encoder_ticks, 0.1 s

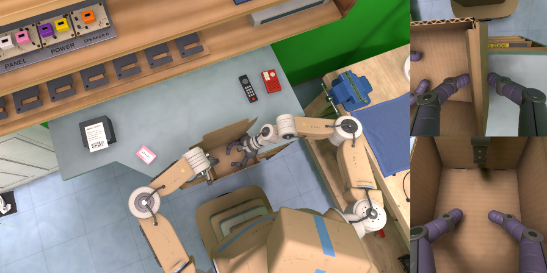R joints 80 27 -89 97 -50 5 157, 387 -17 896, -2 64 -77, 100 1 -2, 34, tips 0 -30 145, 0 21 144. L joints 99 16 -100 96 -70 8 81, 386 89 909, 0 -18 -98, 1 98 -18, 21, tips 0 19 144, 0 -18 145. Torso joints 491. Base. Camera 239 174 2087, 23 -10 -97, -37 -93 1
2954,2356,1032,3152,1482,2107,3840,34,0,-30,145,0,21,144,3174,2225,905,3139,1247,2142,2970,21,0,19,144,0,-18,145,491,0,0,2048

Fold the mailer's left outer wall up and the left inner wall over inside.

2944,2353,1021,3151,1487,2083,3830,42,0,-29,146,0,29,147,3178,2227,905,3142,1242,2143,2970,4,0,11,142,0,-5,141,491,0,0,2048
